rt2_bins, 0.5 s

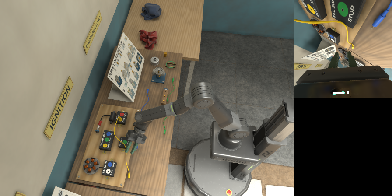R 672 228 106, 31 76 -57, -79 -13 -60, 28. Base. Camera 454 674 1420, 12 -53 -84, -98 -18 -3

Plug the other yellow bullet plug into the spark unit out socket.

0 120 163 111 148 200 119 190 128 128 128
